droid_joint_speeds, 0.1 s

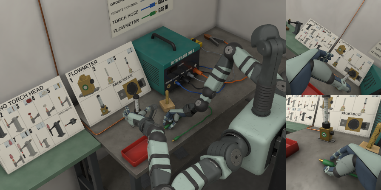R joints 106 23 31 113 -13 39 -8, 507 -15 13, 11 70 -71, 99 -13 2, 14, tips 13 21 105, 13 58 106, 5 36 62, -8 33 55. L joints 149 83 46 139 30 25 22, 491 203 295, 51 -83 -23, -83 -54 13, 81, tips 13 10 103, 18 -89 104, 3 -89 105, -11 -90 102. Torso joints 722. Base. Camera -298 1012 1322, 52 -56 -65, -76 -65 -6

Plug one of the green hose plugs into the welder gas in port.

[-0.07, -0.03, -0.01, -0.06, -0.05, 0.01, -0.03, 0.83, 0.000, 0.000, 0.000, 0.000, 0.000, 0.000, 0.000, 0.000, 0.000, 0.000, 0.000, 0.000, -0.02, -0.01, -0.01, -0.02, -0.03, -0.01, -0.02, 0.00, 0.000, 0.000, 0.000, 0.000, 0.000, 0.000, 0.000, 0.000, 0.000, 0.000, 0.000, 0.000, 0.000, 0.000, 0.000, 0.00]
